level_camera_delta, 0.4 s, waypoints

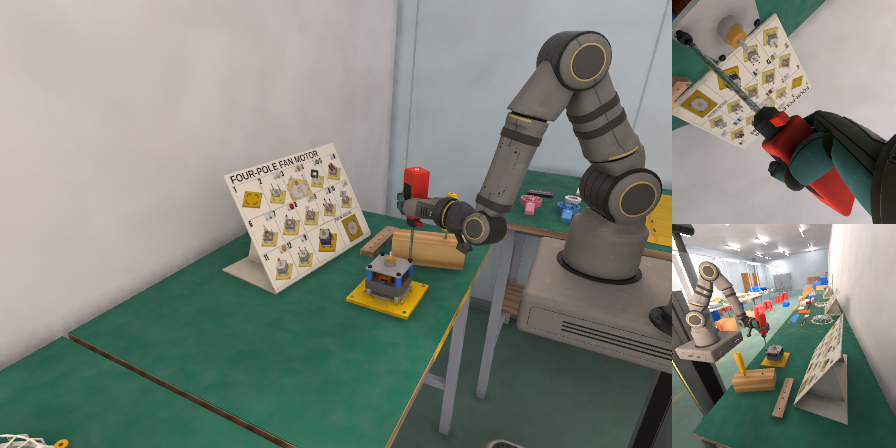R 171 345 948, -2 -2 100, -100 -1 -2, 9, tips 11 23 101, 19 49 103, 4 41 104. Base. Camera 577, 0 40 92, 100 -1 0

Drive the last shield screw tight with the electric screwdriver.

R500502500500500501491t505521495i498485494m501488494 B500500500
